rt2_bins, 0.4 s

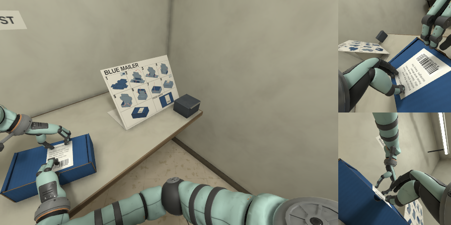R 501 134 97, 85 0 -53, 53 1 85, 19, tips 13 24 105, 17 55 105, 4 55 105. L 619 135 84, 1 -1 -100, -18 98 -1, 30, tips 13 -19 104, 18 -61 105, 3 -61 105. Base. Head -28 30. Camera 160 -42 522, 67 -41 -62, -46 -88 8

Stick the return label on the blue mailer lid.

0 121 127 131 128 128 128 159 128 121 128 128 135 128 128 134 128 126 128 131 128 128 128 154 128 128 128 127 128 128 128 128 128 128 128 128 128 128
